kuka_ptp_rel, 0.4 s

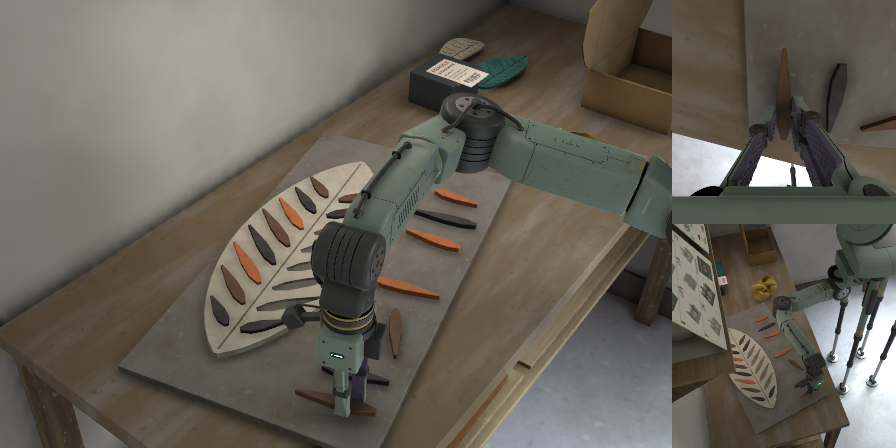R joints -16 99 -87 92 99 -93 -96, 480 483 51, 0 0 -100, 40 -92 0, 18. Torso joints 618. Base. Camera -6 1050 917, 53 -59 -61, -74 -67 1

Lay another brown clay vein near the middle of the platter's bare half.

PTP_REL {A1 4.41, A2 1.68, A3 0.34, A4 1.61, A5 1.63, A6 0.03, A7 11.13}
GRIP(13.4)
